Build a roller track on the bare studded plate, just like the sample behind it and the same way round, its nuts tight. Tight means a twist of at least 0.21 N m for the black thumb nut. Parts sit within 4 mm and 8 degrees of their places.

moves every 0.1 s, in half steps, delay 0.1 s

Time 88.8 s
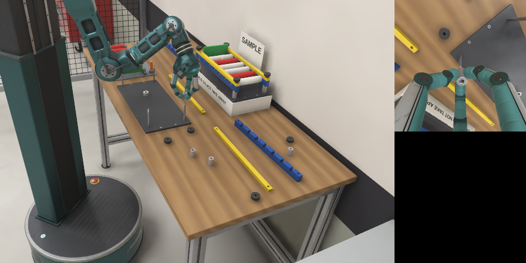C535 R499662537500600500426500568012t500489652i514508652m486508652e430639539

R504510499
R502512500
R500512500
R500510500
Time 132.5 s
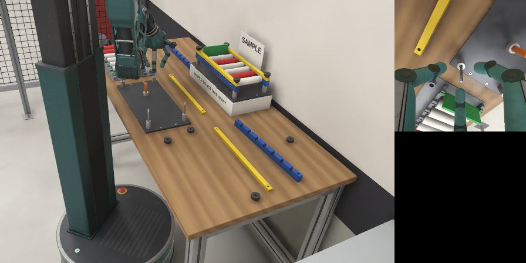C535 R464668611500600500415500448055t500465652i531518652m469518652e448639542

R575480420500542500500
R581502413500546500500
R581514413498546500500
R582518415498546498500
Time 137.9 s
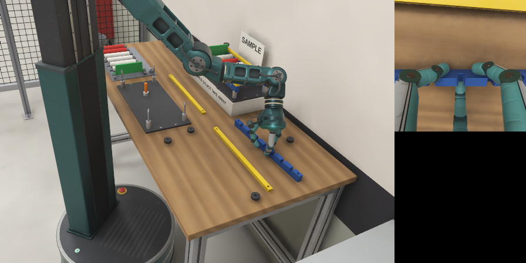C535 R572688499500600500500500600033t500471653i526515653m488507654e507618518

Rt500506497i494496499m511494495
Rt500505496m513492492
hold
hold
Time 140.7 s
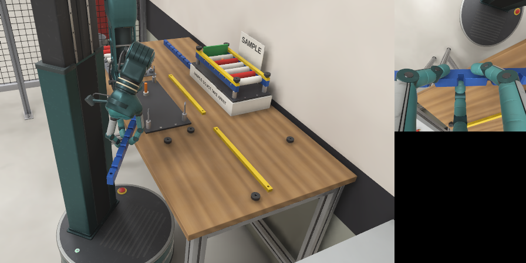C535 R455657457501600500557499582031t500472651i525514654m488507654e448642518

R406490492498512502500
R431490492498510502500
R462494496
hold
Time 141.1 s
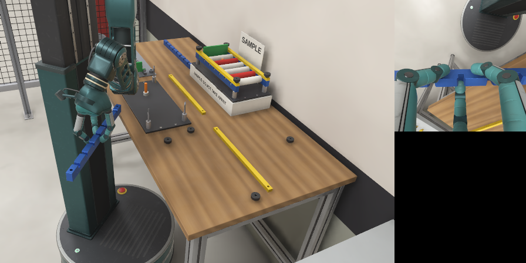C535 R437655456501600500564500577031t500472651i525514654m488507654e447642518

R500498498500500502500
hold
hold
hold
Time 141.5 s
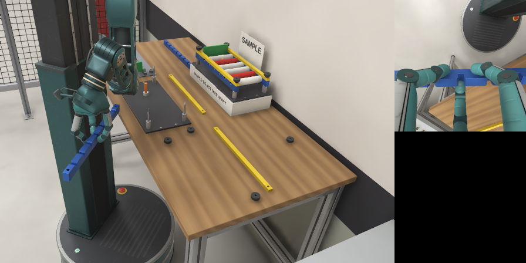C535 R436655456500600500564500577031t500472651i525514654m488507654e447642518

B493500500
B480500500
B466500500
R489496504 B455500500
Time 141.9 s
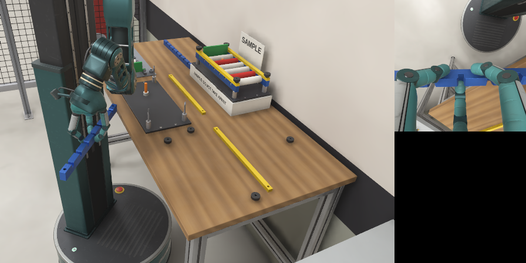C535 R433655457499600500564500577031t500472651i525514654m488507654e444642519

B446500500
B440500500
B438500500
B440500500
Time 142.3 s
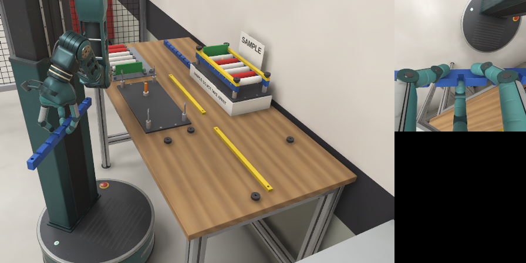C535 R409655465500600500564500577031t500472651i525514654m488507654e423642526

B444500500
B451500500
B462500500
B475500500
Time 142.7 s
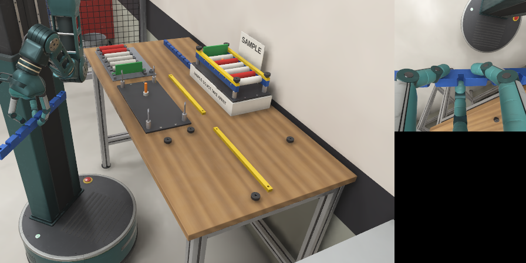C535 R386655473500600500564500577031t500472651i525514654m488507654e400642534

hold
B498500503
B501500509
B501500516
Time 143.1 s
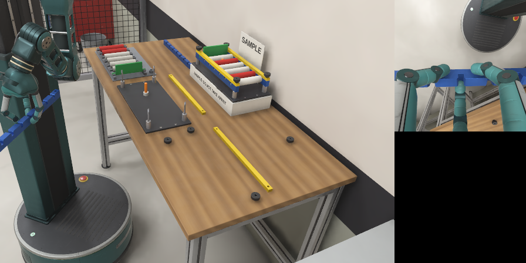C535 R383655474500600500564500577031t500472651i525514654m488507654e394642536

B500500523
B500500530
R500498502 B500500537
B500500543
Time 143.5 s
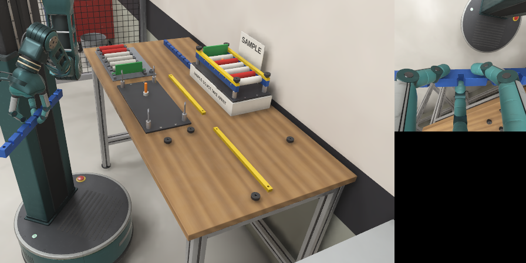C535 R388655475500600500558500582031t500472651i525514654m488507654e395642537

B500500549
B500500554
B500500560
B500500564
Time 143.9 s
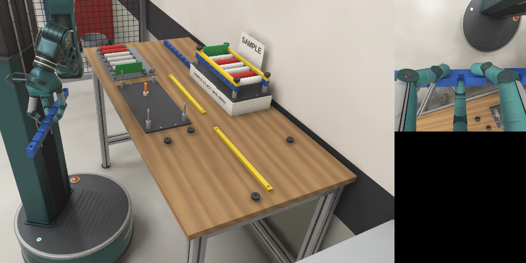C535 R399655478500600500545500589031t500472651i525514654m488507654e396642540

B500500569
R502498500 B500500573
B500500576
R500498500500498500500 B500500579
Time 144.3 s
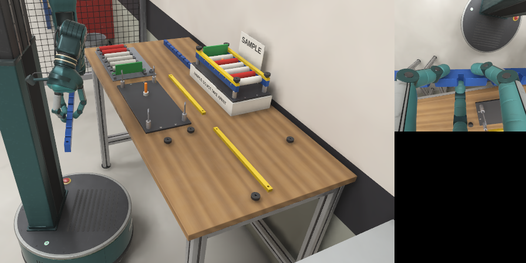C535 R413655484500600500525500597031t500472651i525514654m488507654e396642544

B500500582
B500500584
B500500584
B500500585
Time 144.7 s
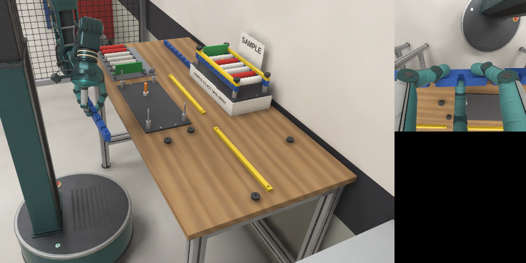C535 R426655495500600500500500600031t500472651i525514654m488507654e395642549

B500500586
B500500586
B500500584
B500500582
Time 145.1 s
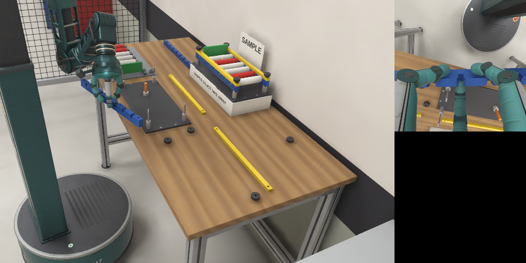C535 R437655510500600500475500597031t500472651i525514654m488507654e393642554

B500500580
B500500578
B500500575
B500500571
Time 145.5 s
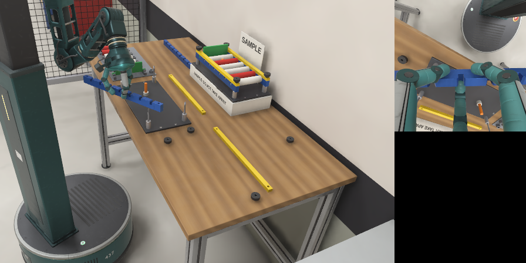C535 R444655525500600500452500588031t500472651i525514654m488507654e390642558

B500500566
B500500561
B500500556
B500500551
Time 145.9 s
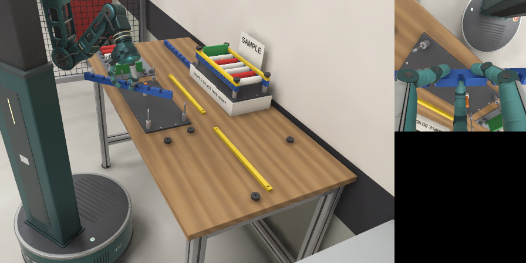C535 R446655539500600500436500577031t500472651i525514654m488507654e387642561

B500500545
B500500539
B500500532
B500500526
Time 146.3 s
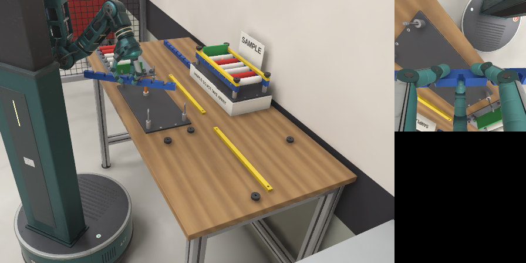C535 R446655548500600500427500568031t500472651i525514654m488507654e385642563

R500498498500502500500 B500500519
B500500512
hold
B507500501
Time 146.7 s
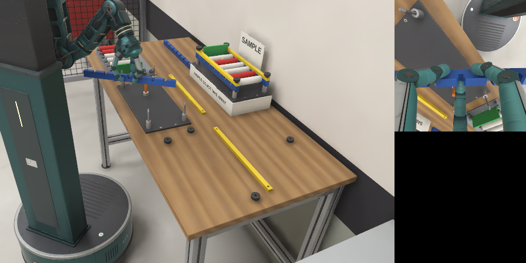C535 R446655551500600500424500565031t500472651i525514654m488507654e384642563

B520500500
B536500500
B548500499
B555500499
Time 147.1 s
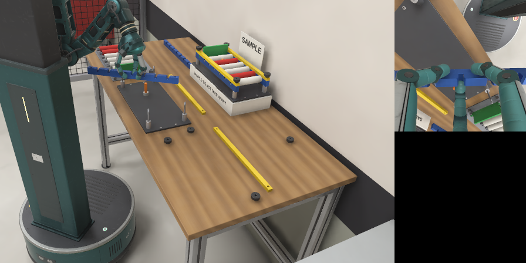C535 R449655560500600500424500565031t500472651i525514654m488507654e386642571

R501498506 B557500500
B555500500
B548500500
B538500500
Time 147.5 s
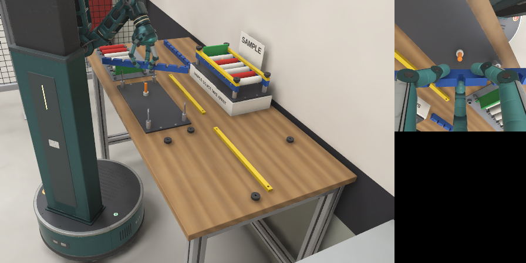C535 R457655584500600500424500565031t500472651i525514654m488507654e394642593

B523500500
hold
hold
hold
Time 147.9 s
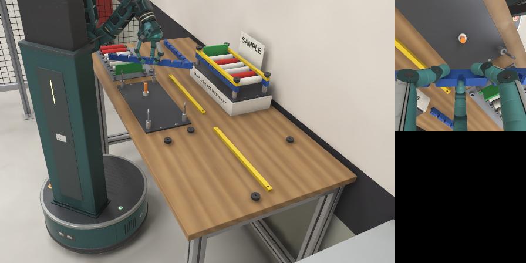C535 R460655593500600499424500565031t500472651i525514654m488507654e398642604

hold
hold
hold
hold
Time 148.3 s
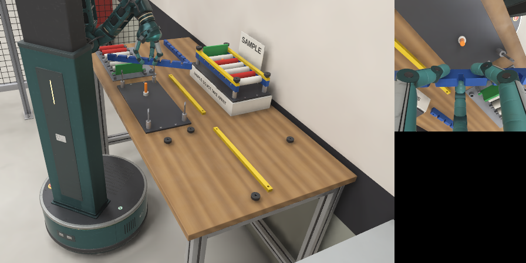C535 R460655591500600500424500565031t500472651i525514654m488507654e398642603

hold
R490502473500520500500
R481508449500540500500
R474512426500560500500t500498502i500500498m504498497
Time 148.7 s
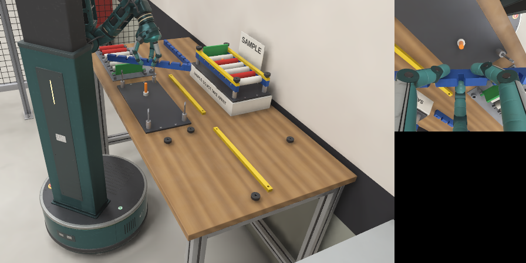C535 R459656588500600500431500572031t500472651i525514654m488507654e398642603

R469514413500572500500t500497504i501501498m507496496
R467516405500576500500i503501498m508495495
R467516405500576500500t500499503i502501498m511493493
R472516418498566500500t500501500i500500499m504498498
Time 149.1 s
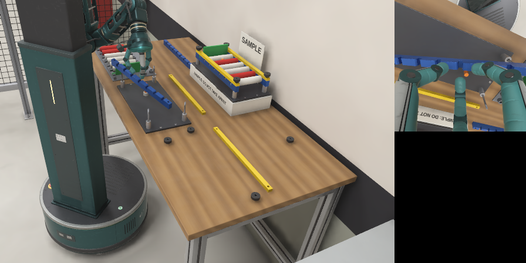C535 R452659569501600501476499597029t500469654i526515652m494504651e398642603

R478514437498550502500t500501499i499499501m498501502
R487508468498528502500t500502498m495503504
R496502491t500501498
hold
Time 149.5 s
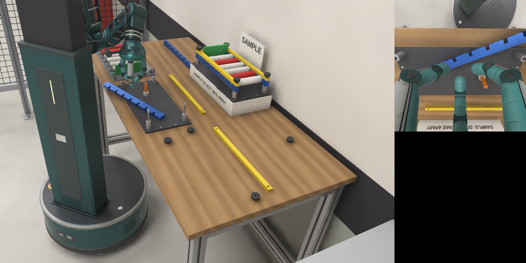C535 R448661558500600501507499600028t500471654i526515652m493504652e402642600

R500500500500500500500
Rm499501500
R500494500e500494500
R500478500e500478500
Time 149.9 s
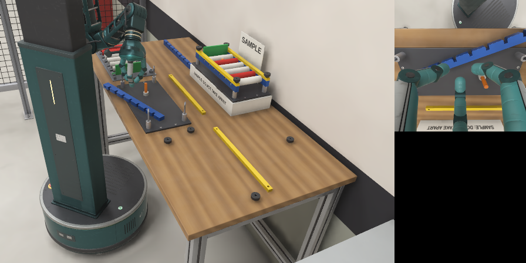C535 R448661558500600501507499600029t500471652i526515652m492505652e402642600

R500462500e500464500
R500452500e504458499
R500448500e505458497
R500452500e503458497
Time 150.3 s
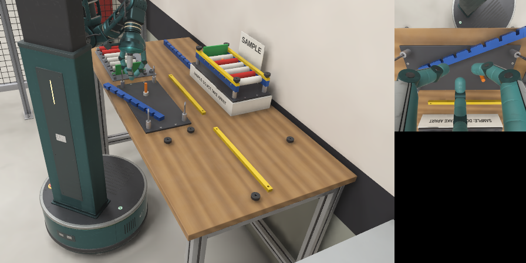C535 R448653558500600501507499600029t500471652i526515652m491505652e402636600

R500462500e498458500
R498476500e491462504
hold
hold
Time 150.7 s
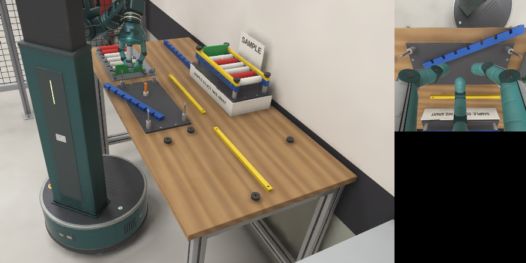C535 R448646558500600501507499600029t500471652i526515652m491505652e402627600

hold
hold
hold
R506520490500512500500
R512544479500528500500
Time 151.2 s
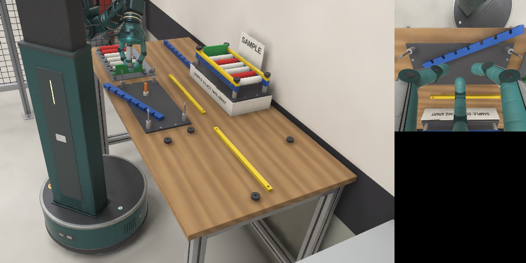C535 R448646558500600501507499600029t500471652i526515652m491505652e402626600

R517568466500544500500
R524584458498554500500
R525592454498558500500
R523590456498556500500
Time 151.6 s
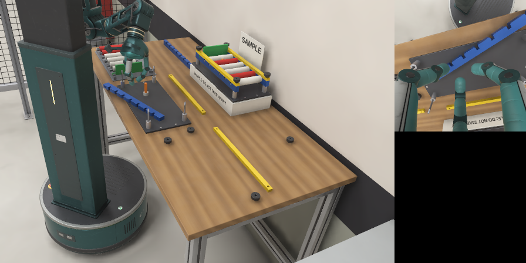C535 R452659552500600501536499593029t500471652i526515652m491505652e405626598

R519574463498546500500
R513554473498534500500
R505528487500520498500
hold
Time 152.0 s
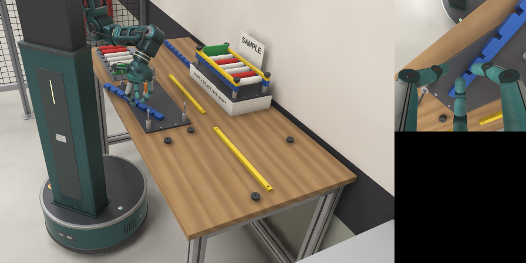C535 R456676543499600500565500576029t500471652i526515652m491505652e413624593

hold
hold
R500500500t500494500i510506500m494504500
Ri514508503
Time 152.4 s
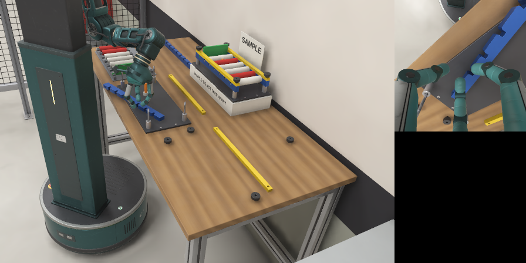C535 R456677543500600500568500574029t500471652i526515652m491505652e413624592

Ri515508502m490506502
Ri515508501m486508505
Ri515509500m486508504
Ri515509500m485509504
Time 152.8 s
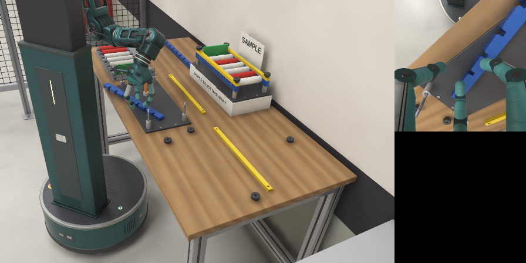C535 R456677543500600500568500574052t500465652i540523655m482511654e413624592

Ri513508499m485509502
Ri510506499m485509502
Ri508505499m485509501
Ri506504500m485509500
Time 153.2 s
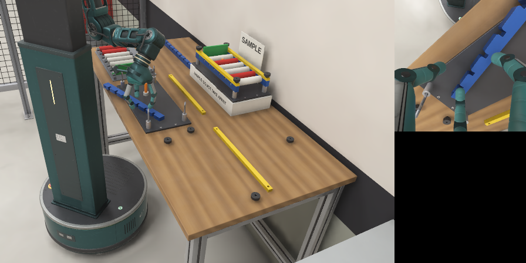C535 R456677543500600500568500574079t500465652i557533654m464521658e413624592

Ri505503500m485509499
Ri505503500m485509498
R500502500i505503500m485509497
R500514500i505503500m485509496
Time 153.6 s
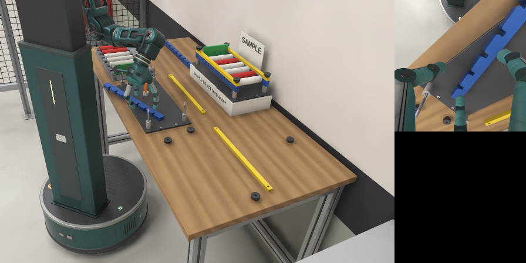C535 R456677543500600500568500574098t500465652i564537654m446531658e413624592

R500526500498498500500i505503499m485508495
R500530500i505503499
R500528500
R500526502
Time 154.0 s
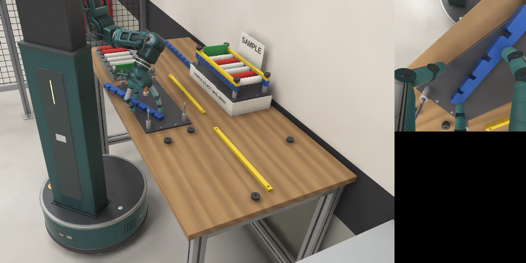C535 R456681543500600499567500574115t500465652i570541653m429541653e413624592

R502524502
R503522505
R504520509
R504520511t500501500i497498502
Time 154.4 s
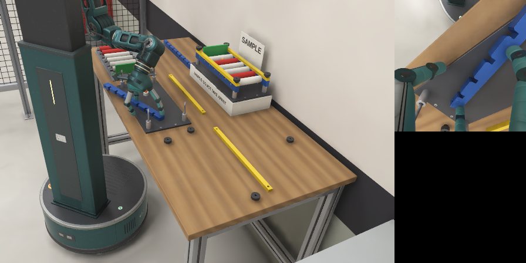C535 R456684543501600500567499575121t500465652i574543652m427542652e413624592

R506518511i495497502m501499501
R505518513t500502499i493496503m502499502
R504518511i490494504m503498502
R504516509
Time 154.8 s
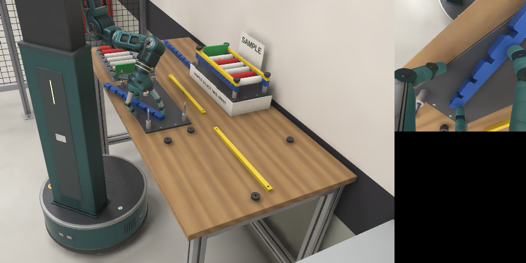C535 R457684543502600501567498575122t500466652i575543651m425543652e413624592

R504516509
R502514508
R501512506
R501512506
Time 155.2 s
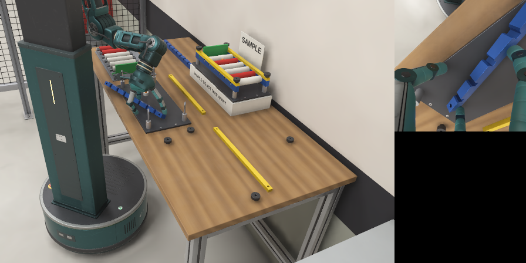C535 R459684545502600502567498574121t500467651i575543651m425543652e414624592

R501510506i498499501m503498501
R501508504i496498502m505497501
R503506503497500503500i496498502m503498500
R503502505m499500500
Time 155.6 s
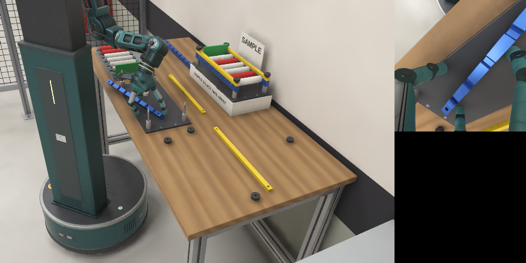C535 R459686546500600501567499574117t500467651i573542652m428541653e414624593

R505500505
R506502507i499499501
R506502507i501501500
R506496509t500499501i502501499
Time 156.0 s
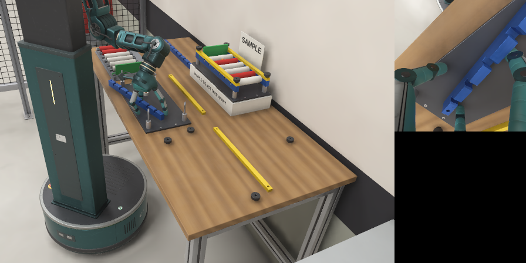C535 R460686547499600500567501574115t500467651i570541654m427542653e415624593

R508490509i502501499
R508480507
R505468505
R500460502
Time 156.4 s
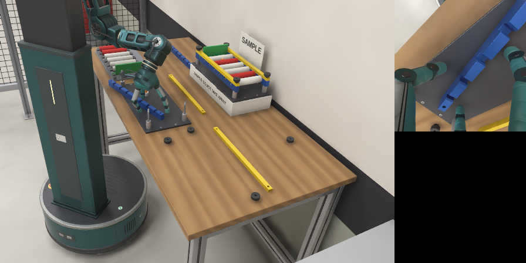C535 R462684549499600500567501574118t500466652i572542653m427542653e415624593

R500458500
R500472500
hold
hold
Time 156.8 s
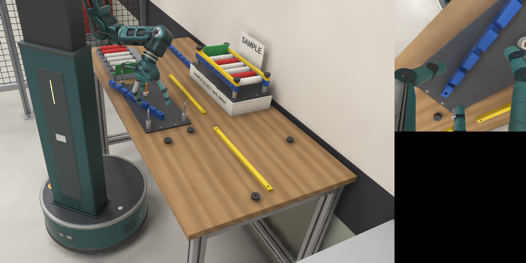C535 R462676549500600499567501574118t500466652i572542653m427542653e416624593

hold
R487486515500474500500t500497500i496498499m504497499
R472470533500448500500i491495499m509495499
R463458545500430500500i491495499m509495499
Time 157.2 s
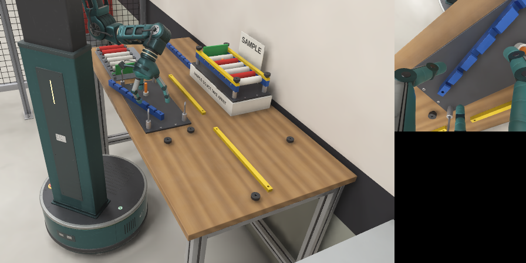C535 R460674551499600500557501582115t500465652i570540653m430540653e414624594

R458456550500424500500i490494500m510494500
R456462550500420500500i490494500m511494500
R459476548502422500500i489494500m511494500
R468514540502436500500i490494500m510494500
